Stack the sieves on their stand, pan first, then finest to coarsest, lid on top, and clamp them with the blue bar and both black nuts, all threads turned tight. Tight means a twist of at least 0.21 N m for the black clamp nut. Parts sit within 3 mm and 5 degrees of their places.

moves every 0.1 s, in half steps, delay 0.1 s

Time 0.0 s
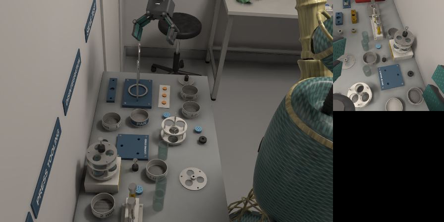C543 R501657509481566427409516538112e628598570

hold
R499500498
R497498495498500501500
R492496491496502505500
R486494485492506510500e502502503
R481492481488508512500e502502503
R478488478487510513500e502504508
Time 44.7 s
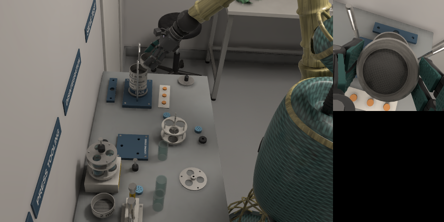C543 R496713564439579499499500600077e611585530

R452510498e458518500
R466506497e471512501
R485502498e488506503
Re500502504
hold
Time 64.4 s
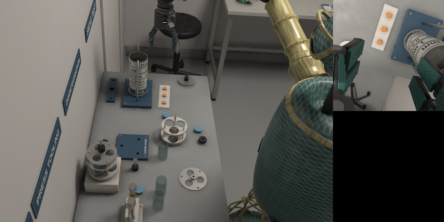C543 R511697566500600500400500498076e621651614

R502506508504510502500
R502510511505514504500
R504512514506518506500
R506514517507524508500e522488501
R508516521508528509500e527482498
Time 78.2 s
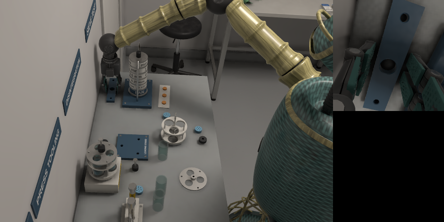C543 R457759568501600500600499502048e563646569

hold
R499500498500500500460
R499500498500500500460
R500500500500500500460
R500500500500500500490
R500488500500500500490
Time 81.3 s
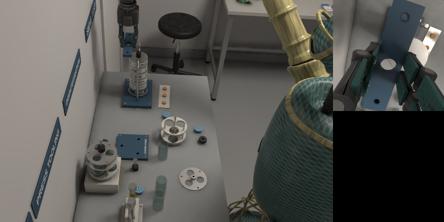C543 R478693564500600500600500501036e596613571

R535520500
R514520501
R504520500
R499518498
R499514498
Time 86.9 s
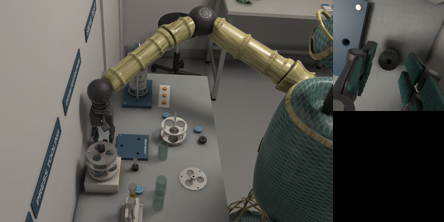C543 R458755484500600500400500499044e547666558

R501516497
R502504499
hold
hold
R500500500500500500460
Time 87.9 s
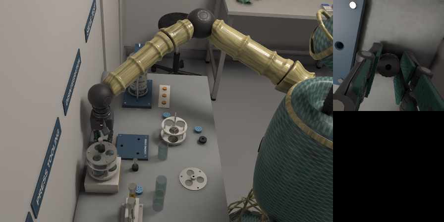C543 R458758484500600500400500499029e546667558

R501458502500498500500
R505442513500486500500
R511436526500474500500
R517428544500464500500
R520422553500454500500
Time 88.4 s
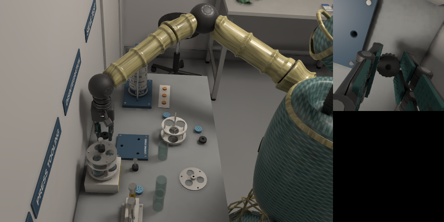C543 R460747486500600500401500489029e550662561

R522416557500446500500
R522416557502442499500
R521418555502442499500
R521418555501440497500
R524424560501438497500
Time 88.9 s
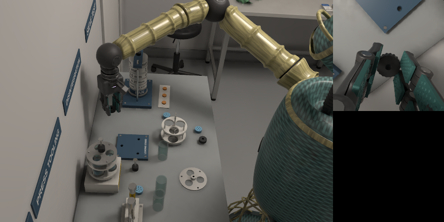C543 R466722503499600500422499438029e563654576

R527430568500436500500
R529434571500438500500
R529436576500438500500
R529438576502438499500
R530440578502440499500
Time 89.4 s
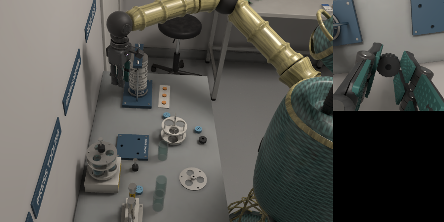C543 R473705520499600500464499407029e574653586

R531442579501444497500
R533446578501448497500
R528458570502458499500
R523470558500468500500
R515490537500478500500
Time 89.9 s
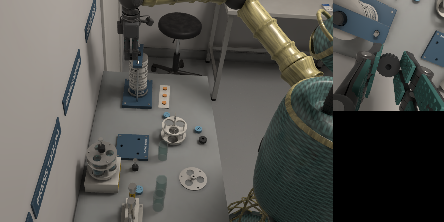C543 R482690542500600500516500401029e588653598

R508506521500488500500
R502510508
hold
R500500500502500499500
R499500498
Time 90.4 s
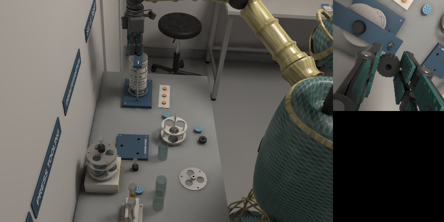C543 R484690547500600500524500403029e589654600

R502504499
R512518500
R521532504
R518536503
R510530501
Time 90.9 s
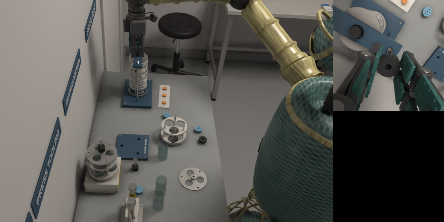C543 R487695548500600500524500403029e592656603

R502522499
R500516500
R500508500
hold
hold
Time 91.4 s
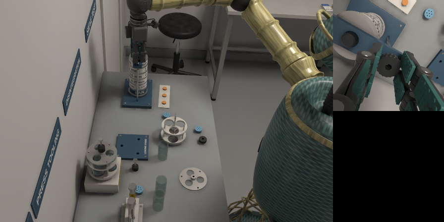C543 R487700548500600500524500403029e592658603

R499506498
R499512498500506500500
R499510498500534500500
R500502500500566500500
R500502500500588500500
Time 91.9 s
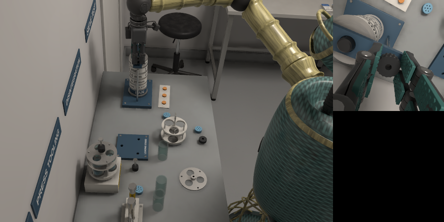C543 R487702547500600500506500400029e592658604

R500502500500600500500
R500502500500606500500
R500502500500606500500
R500502500500606500500
R500502500502606499500e507476491
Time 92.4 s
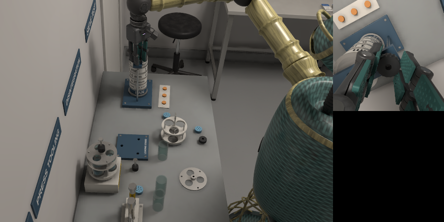C543 R487702547500600499423500436029e594651601

R500502500502608499500
R500502500502606499500
R502502499502606499500
R502502499502606499500
R502502499502604499500
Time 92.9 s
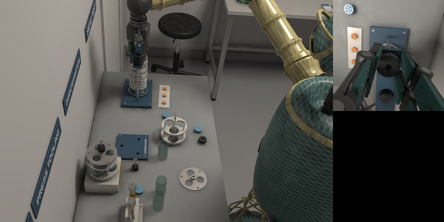C543 R487702547500600499408500540028e596642597

R502502499502606499500
R503502501502608499500
R503502501502606499500
R502502499501606497500
R502502499501608497500
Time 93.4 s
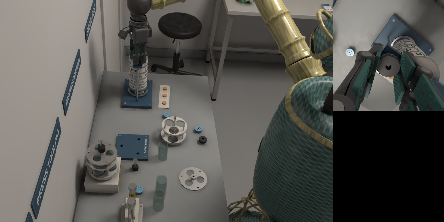C543 R487702547499600500474500596028e598634593

R502502499501612497500
R502502499501612497500
R503502501502612499500
R503502501502612499500
R503502501501612497500
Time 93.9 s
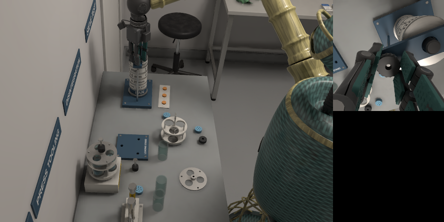C543 R487701547499600500577501564028e600620583

R502502499501612497500
R502502499502610499500
R502502499502610499500
R503502501502612499500
R503502501502610499500
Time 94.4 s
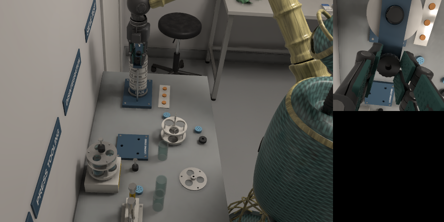C543 R487701547499600500594501465028e600608569

R503502501501606497500
R503502501501596497500
R503502501501560497510
R503502501501494497500
R503502501501436497500
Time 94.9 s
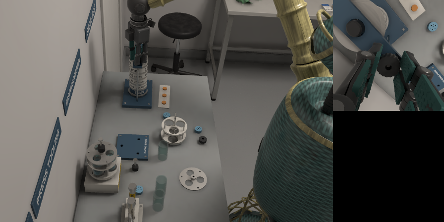C543 R487702547499600500554500416033e600601557

R500500500500404500500
R499500498500392500500
R499498498500388500500
R499498498500388500500
R499500498500390500500
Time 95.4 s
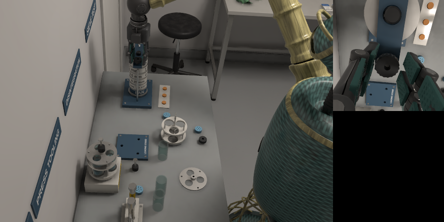C543 R487702547500600500600500503039e600613575

R499500498499390498500
R500500500499390498500
R500500500498390501500
R501500497498388501500
R501500497500388500500
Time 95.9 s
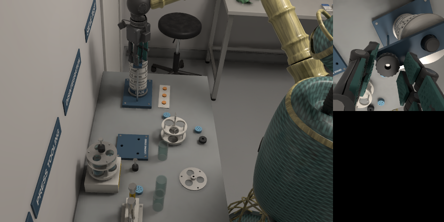C543 R487702548500600500557500582039e599623585

R499500498500390500500
R500498500499390498500
R500498500499392498500
R499500498500392500500
R499500498500394500500
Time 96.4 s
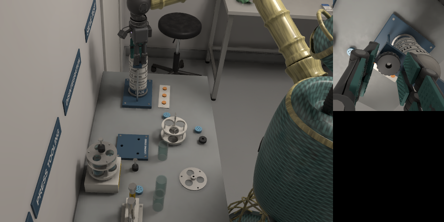C543 R487701547500600500449500586039e597636595

R500500500500396500500
R500500500497394499500
R500500500499394498500
R500500500500396500500
R501498497500394500500
